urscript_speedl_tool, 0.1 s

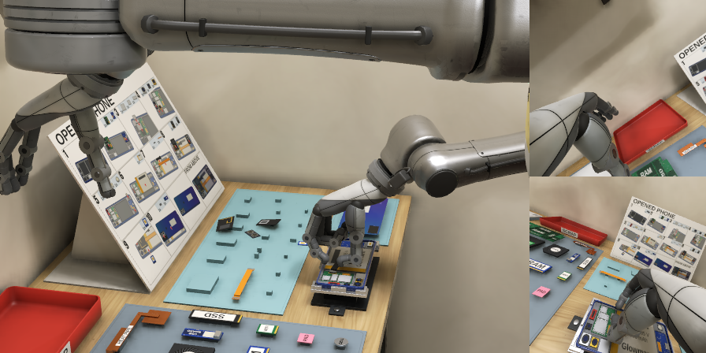R 95 685 1239, -11 97 -23, -93 -3 36, 3, tips 17 37 122, 18 65 124, 7 47 79, -11 44 71. L -258 426 989, 0 100 0, 97 0 -23, 104, tips 9 10 133, 25 -112 135, 6 -113 135, -11 -113 131. Base. Camera 736, -1 39 92, 100 2 0

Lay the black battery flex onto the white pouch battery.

speedl(in_tool([-0.013, 0.003, -0.001, -0.25, -0.22, 1.04]), a=5) # right
rq_move(235) # right
set_thumb([0.000, 0.000, 0.000]) # right
set_index([0.000, 0.000, 0.000]) # right
set_middle([0.000, 0.000, 0.000]) # right
set_ring([0.000, 0.000, 0.000]) # right
speedl(in_tool([0.000, 0.000, 0.000, 0.00, 0.00, 0.00]), a=5) # left
rq_move(0) # left
set_thumb([0.000, 0.000, 0.000]) # left
set_index([0.000, 0.000, 0.000]) # left
set_middle([0.000, 0.000, 0.000]) # left
set_ring([0.000, 0.000, 0.000]) # left
set_base([0.000, 0.000, 0.00])
